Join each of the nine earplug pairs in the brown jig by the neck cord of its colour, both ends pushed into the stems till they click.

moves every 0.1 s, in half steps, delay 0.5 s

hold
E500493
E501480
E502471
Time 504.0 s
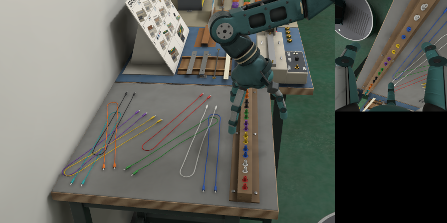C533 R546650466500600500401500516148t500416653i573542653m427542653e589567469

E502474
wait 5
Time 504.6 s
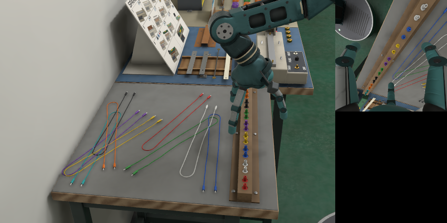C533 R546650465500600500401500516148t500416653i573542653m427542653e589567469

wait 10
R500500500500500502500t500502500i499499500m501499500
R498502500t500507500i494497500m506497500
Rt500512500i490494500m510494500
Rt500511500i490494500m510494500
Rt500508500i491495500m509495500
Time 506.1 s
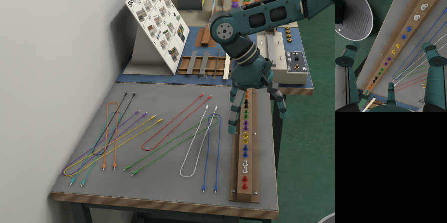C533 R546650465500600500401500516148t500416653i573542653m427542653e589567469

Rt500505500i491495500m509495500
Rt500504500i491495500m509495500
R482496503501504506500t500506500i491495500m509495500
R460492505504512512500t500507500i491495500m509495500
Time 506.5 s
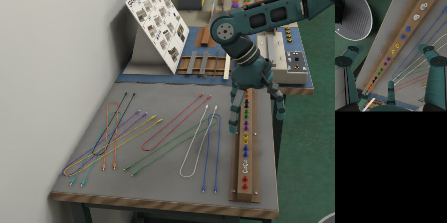C533 R545650466499600500401499516132t500426653i564537653m436537653e590568469

R435480511506522521500t500508500i490494500m510494500
R416470520507532531500t500508500i490494500m510494500
R407458527507546539500t500508499i490494496m510494496
R410448533505558542500t500508500i490494491m510494491
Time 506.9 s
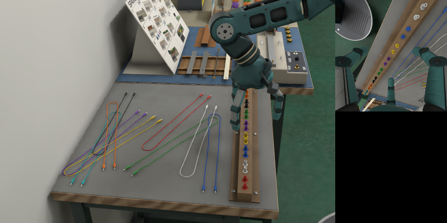C533 R545650466499600500401499516110t500434653i553531653m447531653e590568469

R446456539500570535500t500508500i490494487m510494487
R486470541494580527500t500511496i490494488m510494488
R516486536487588522500t500512491i490494492m510494492
R532494531482592523500t500511489i491495497m509495497
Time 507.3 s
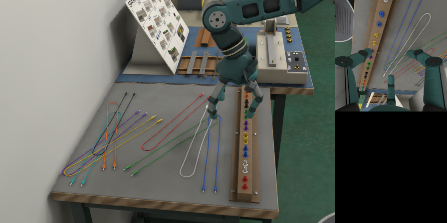C533 R532646468484599506406483531088t500442653i543525653m457525653e587565470

R554504519473592521500t500512488i492495499m508495499
R574512506464592516500t500510493i490494500m510494500
R594518491459586509500t500508496i495497500m505497500
R608522478456578501500t500506499i495497500m505497500
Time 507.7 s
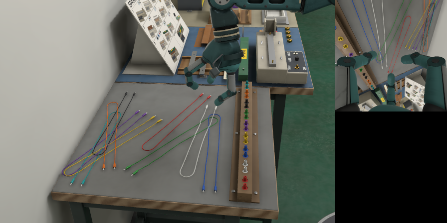C533 R519636478466591522448462577055t500456650i528516638m472516638e594571473

R607522470459566497500t500505500
R596518468465552496500t500504500
R574514472473536496500t500506500
R551510479481524495500t500506500
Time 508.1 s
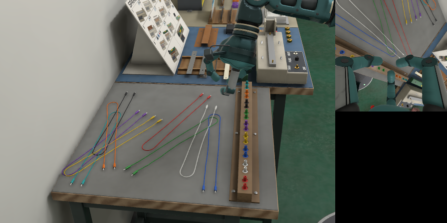C533 R532637481471593523516481597028t500471637i517510637m483510637e614585475

R527506490489512496500t500506500
R510504496t500502499i497498498m503498498
R502502500500500500500t500502500i500500499m500500499
Rt500501500i501500500m499500500
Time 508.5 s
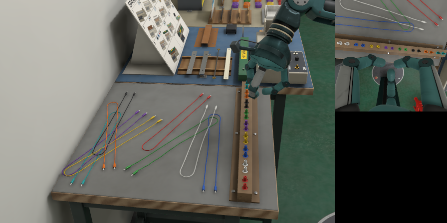C533 R554641474480598506557507582019t500477637i513508637m487508637e638592472

hold
R496504513502508498500
R493510532503516495500
R491516554505526491500
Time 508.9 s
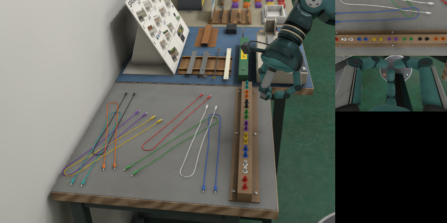C533 R560642472482598501564511576013t500483636i512507636m488507636e646593471

R487522571506536489500
R482526586508544489500
R483528592512548488500
R484526588514546490500
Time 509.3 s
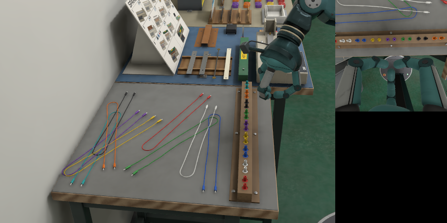C533 R559642473482598502566510575014t500484637i513508636m487508636e645593471

R486524577513540492500
R489518559511530494500
R492512540510520496500
R497506521506510499500
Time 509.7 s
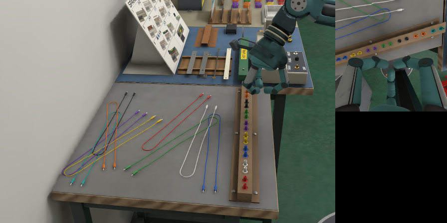C533 R556648490493599511585500552014t500484637i513508636m487508636e640592473

hold
hold
hold
hold
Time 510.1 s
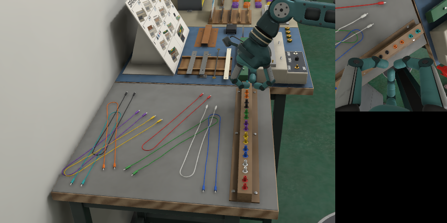C533 R554653506504598519596491527014t500484637i513508636m487508636e631591477

B507500500
B521500500
B537500500
B547500500
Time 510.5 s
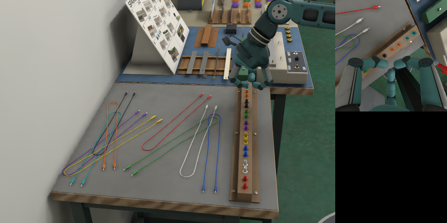C533 R554653508504598521597491524014t500484637i513508636m487508636e630590477

B551500500
B547500500
B536500500
R510494498 B520500500
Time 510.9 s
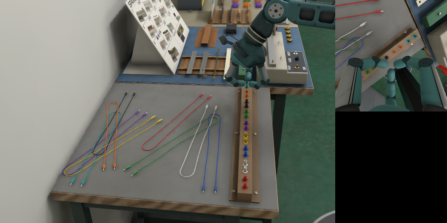C533 R549652508503598521597491524014t500484637i513508636m487508636e627590478

hold
hold
hold
hold
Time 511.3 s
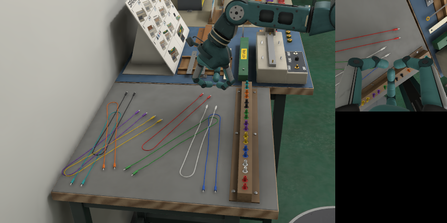C533 R528654512505598521597490524014t500484637i513508636m487508636e606590481

hold
R496528501500500498500
R500552500502500498500
R504556497502502498500
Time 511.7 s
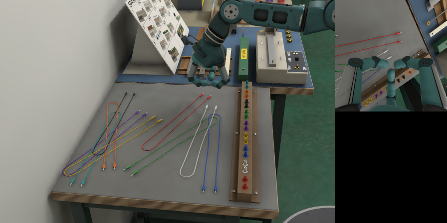C533 R525653512504598521597491524014t500484637i513508636m487508636e601590482

R502548500
R500530500500500500500
hold
hold
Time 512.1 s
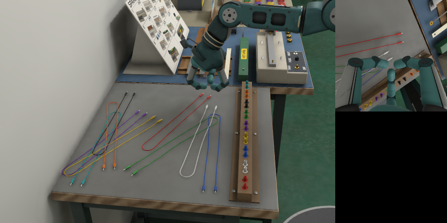C533 R524657512505598521597490524014t500484637i513508636m487508636e601590482

hold
hold
hold
R494518503
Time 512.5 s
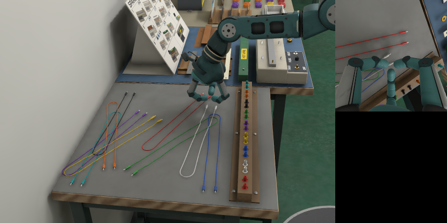C533 R525665512506597522597489523014t500484637i513508636m487508636e598589483

R491534508
R491536508
R493530505
R496522503
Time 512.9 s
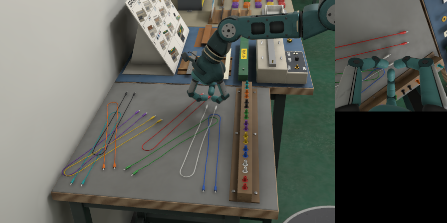C533 R525665512506597522597489523014t500484637i513508636m487508636e598590483

R500514500
R500506500
hold
hold
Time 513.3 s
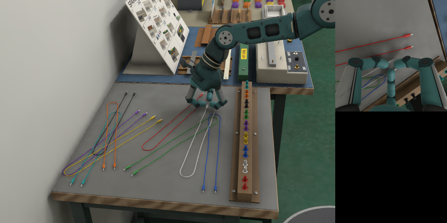C533 R523672513506597521597489523014t500484637i513508636m487508636e595588484

Rt500502501i498499500m502499501
Rt500504501i496498500m504498501
R502504500t500504500
Rt500504500i496498500m504498500
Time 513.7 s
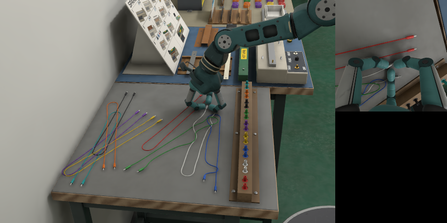C533 R523674514506597522597489523014t500485636i513508636m487507636e592587485

Rt500502500i499500500m504498500
Rt500501499i498499499m502499499
Rt500503498i495497497m505497497
Rt500505497i494497496m506497496
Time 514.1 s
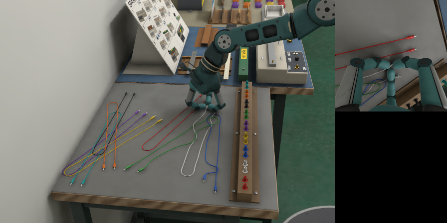C533 R523674514506598521597489523008t500488636i511506636m490506636e592587485

R500504500i495497496m506496495
Rt500505497i495497497m507496495
hold
hold
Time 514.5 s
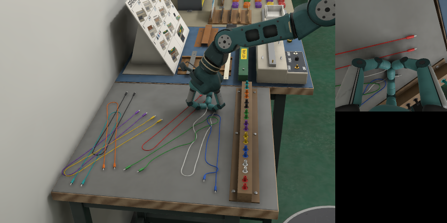C533 R523674514506598521597489523004t500489636i509505636m491505636e592587485

R500494500
R500480500
R500462500
R500444500502498500500
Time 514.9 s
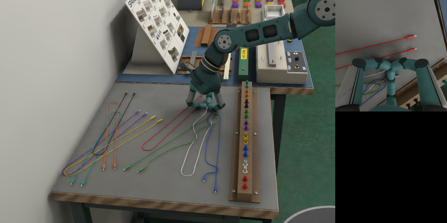C533 R523674514506598521597489523002t500490636i507504635m491505636e592587485

R495426497504486501500
R484416490511470504500
R469436485523442504500
R458464481535418504500
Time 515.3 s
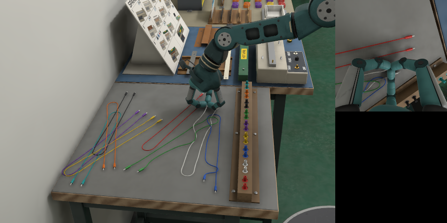C533 R523671514506597521597489523002t500490636i507504635m491505636e593588485

R452478478543410501500
R451478476548412498500
R450478470550412494500
R455480461549414488500
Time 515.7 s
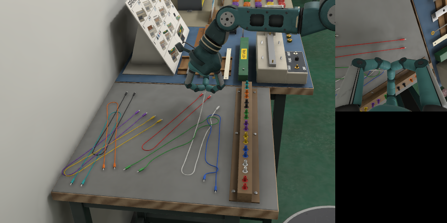C533 R520655513499596528592489539002t500490636i507504635m491505636e598590483

R457482448546414482500
R460486440543410481500
R462488429541408481500
R466490418540408483500
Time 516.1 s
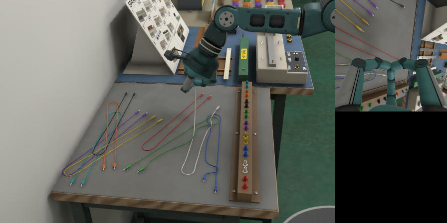C533 R509650508473582550549468581002t500490636i507504635m491505636e598590480

R471492408536408486500
R476494403535408488500
R483496399539406492500
R494502400541408491500
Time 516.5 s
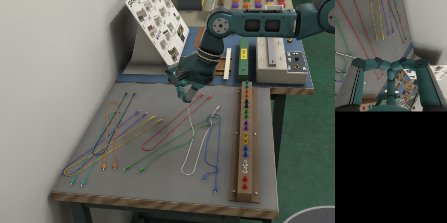C533 R499646496447569549488437576002t500490636i507504635m491505636e594588477

R506506400543410489500
R517508404545410489500
R529514406544410485500
R540518408543410481500
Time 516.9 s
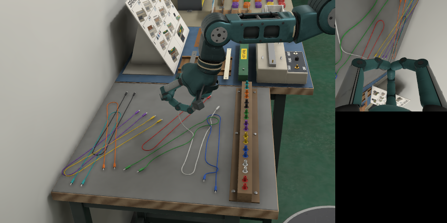C533 R493644475427565524442424529002t500490636i507504635m491505636e590587473

R551518415539410477500
R558522422537408476500
R564520431535408476500
R567518440535408478500
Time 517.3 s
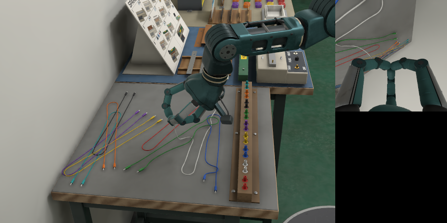C533 R495646453427568494439431460002t500490636i507504635m491505636e590587467

R569514452535408478500
R569510464537408478500
R569506476539410477500
R569502489542412475500
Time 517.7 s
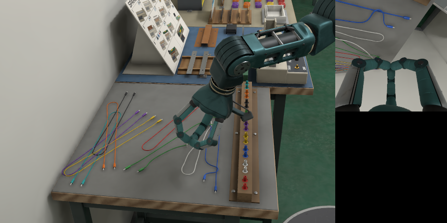C533 R507650434452584474476459412002t500490636i507504635m491505636e590586461

R569500499543414469500
R568498505541416463500
R564498506534424460500
R556500507528434461500
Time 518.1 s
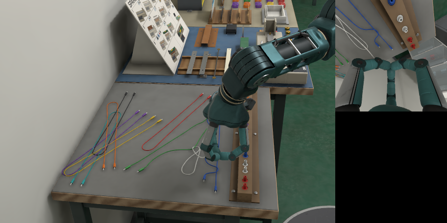C533 R523653424486596477537484408002t500490636i507504635m491505636e592586457

R539508506519454468500
R523516504511472480500
R511512502
hold
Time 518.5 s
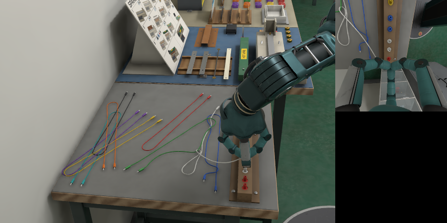C533 R539653425515598509583492445002t500490636i507504635m491505636e595586453

R502500500500500498500
hold
hold
R497500505
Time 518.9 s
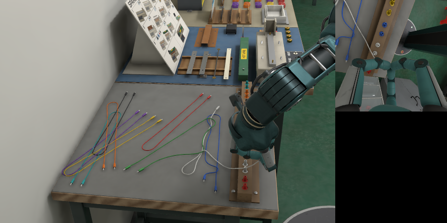C533 R547655427529591529594480471002t500490636i507504635m491505636e594584449

R487504522500500502500
R481510542
R476520553
R476528553
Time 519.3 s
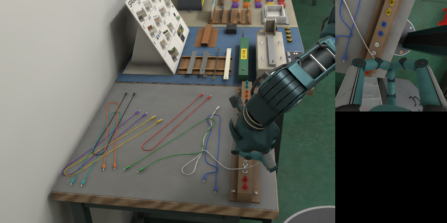C533 R547655427529591529593479471002t500490636i507504635m491505636e594584449

R485534533500500502500
R496534511
R500526498
R502516498
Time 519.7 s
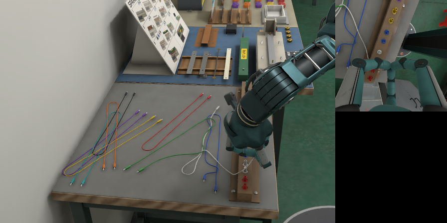C533 R545656431529591529594480471002t500490636i507504635m491505636e594585451

R502514500
R502518500
R500518498
R499518496
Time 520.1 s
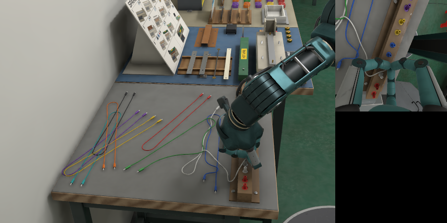C533 R542664439529591529594480471002t500490636i507504635m491505636e592585453

R495514493
R492508491
R490506489
R488506488
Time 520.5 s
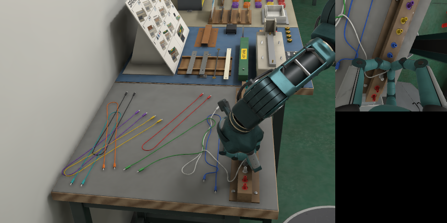C533 R542666439528592529594481471001t500490635i506504635m492505635e591584452

R488506488
hold
hold
R495502493t500509495i490494492m511494492
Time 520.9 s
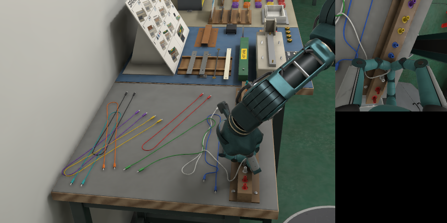C533 R541667438528591529594481471001t500490635i506504635m492505635e590584452

R500496498t500514490i484491485m517490485
R500488500t500515489i483490484m519489483
R502480500
R504468501500502502500m520489482
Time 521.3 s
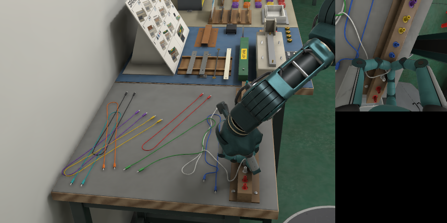C533 R541667438528591529594480471002t500490636i507504635m492505635e589583451

R505460503499508508500
R500470500494522525500
R500488498488538540500
R497498496485548547500
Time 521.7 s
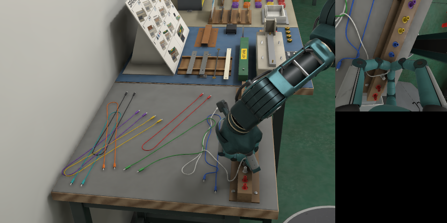C533 R541665438528592529594480471000t500491635i505503635m492505635e591585452

R497502496482550548500
R497502496477548544500
R499502496476548540500
R497500496479540532500
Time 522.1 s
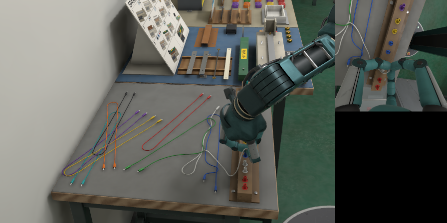C533 R541659438518596523592492461000t500491635i505503635m492505635e597587456

R498502498482528523500
R498502498490514512500
hold
R500500500500502500500
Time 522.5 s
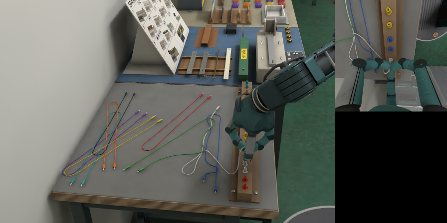C533 R540659437489599506570512430000t500491635i505503635m492505635e607591462

hold
hold
R500514498499498496500
R497528496501498492500
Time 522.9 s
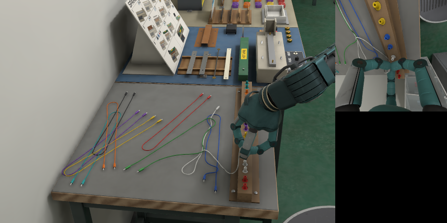C533 R539659436475597498555513417000t500491635i505503635m492505635e611592465

R496526499501498492500
R498516498
R502510502
R505506503
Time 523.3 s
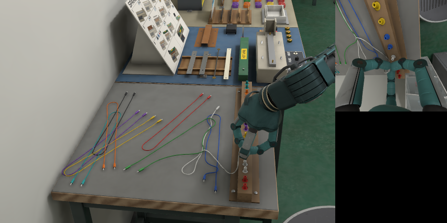C533 R539659436476597499554512417000t500491635i505503635m492505635e611592465

R505506503
R504508501
R502510502500500500500
R500510502
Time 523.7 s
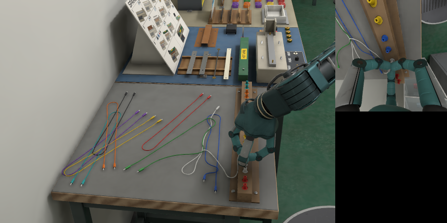C533 R538664435480598498556510417000t500491635i505503635m492505635e608591463

R500512502
R500512502i484492485m519488482
R503514504
R503514504
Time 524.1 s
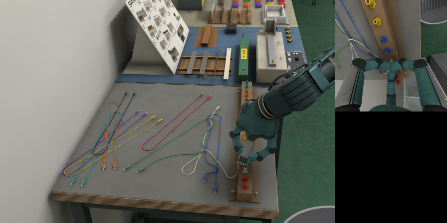C533 R539664436479598498556510417000t500491635i505503635m492505635e609591463

R505516503
R505516503i484492485m519488482
R507516503i484492485m519488482
hold
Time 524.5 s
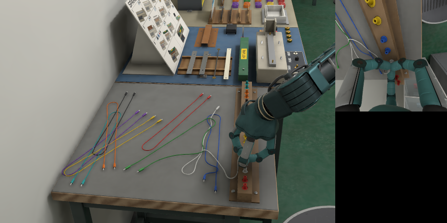C533 R539665436479598498555510417000t500491635i505503634m492505635e608591463

hold
hold
R502510502t500507496i491495493m511494493
R502504500t500500501i499500500m501500500
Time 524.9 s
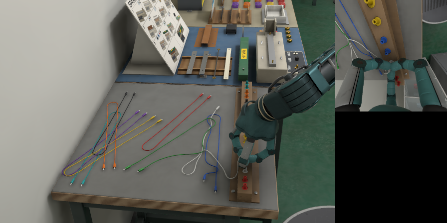C533 R539665436479598498555510417000t500491635i505503634m492505635e608591463

R502502500t500499500i501500500m499500500
R502502500500500498500t500499500i502501500
R500498500500500488500t500498499i502501500m499501500
R498494500502500477500t500498499i503502500m498501500
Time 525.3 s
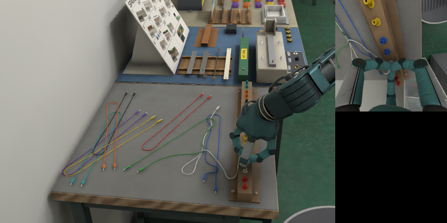C533 R539665436479598498555510417000t500491635i505503634m492505635e609591463

R494492501502500473500t500498499
R496490501502500475500
R498494500501500484500t500500501i503502500
Rt500500501i503502501
